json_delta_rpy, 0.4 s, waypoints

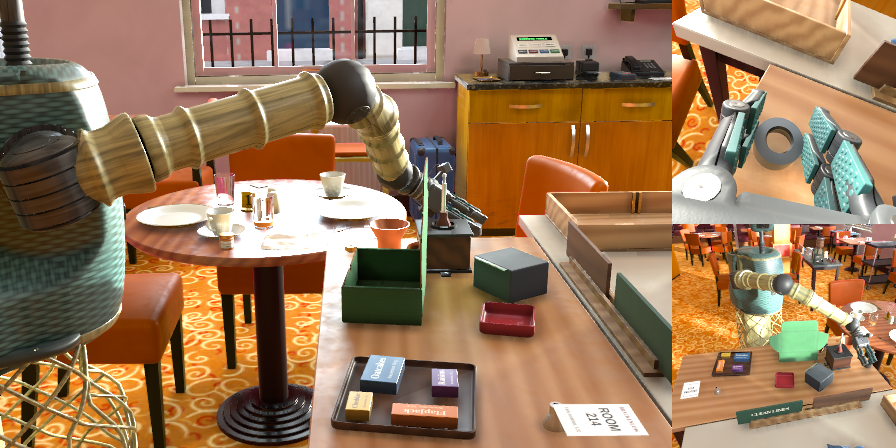R 1032 68 866, 80 -25 -55, -30 -95 -1, 47. Base. Camera 17 -1481 1408, 37 88 -29, 92 -39 -2

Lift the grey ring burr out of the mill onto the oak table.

{"arm": {"position": {"x": -0.9, "y": 0.4, "z": -16.1}, "rotation": {"roll": 0.1, "pitch": 0.0, "yaw": 0.0}, "grip": 0.34}, "base": {"forward": -0.1, "left": 0.0, "turn_left": 0.0}}
